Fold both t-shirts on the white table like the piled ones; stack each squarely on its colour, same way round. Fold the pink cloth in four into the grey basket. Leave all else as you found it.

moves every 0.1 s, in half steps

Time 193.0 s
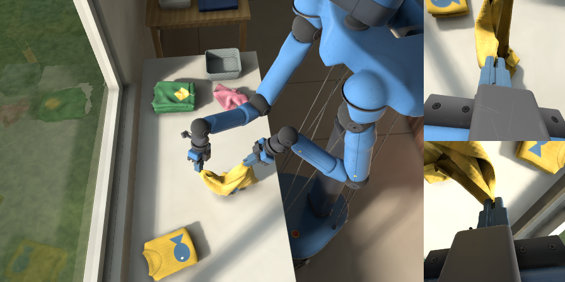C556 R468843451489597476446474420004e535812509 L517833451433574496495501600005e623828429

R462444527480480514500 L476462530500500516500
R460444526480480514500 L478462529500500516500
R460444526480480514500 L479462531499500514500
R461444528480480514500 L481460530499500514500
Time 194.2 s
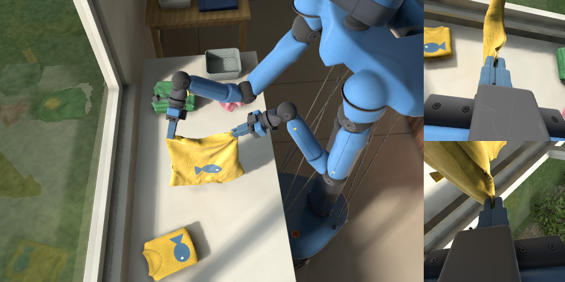C556 R442809469475575439495436424004e522808524 L505808471413550496495500600005e604830434

R467460522489488516500 L490466527500500512500
R468464521490488515500 L492468526500500512500
R471468522491490512500 L493470523499500510500
R473470521491492512500 L494474522501500509500
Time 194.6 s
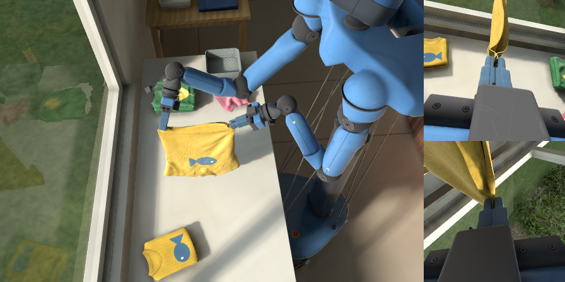C556 R435802473473568432507431428004e517805528 L503802476410543495495500600005e600830438

R475474517493492511500 L496476521501500509500
R478476513493492511500 L497478518500502507500
R480478514493492509500 L499480514500502507500
R489488509496496505500 L501488509500500504500
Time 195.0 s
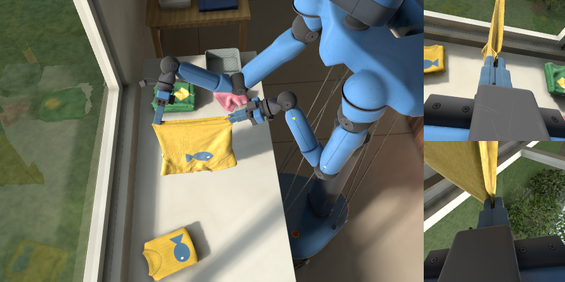C556 R430797476473562427516428433004e514803531 L502797480407538496496500600005e597830441

hold
hold
hold
hold
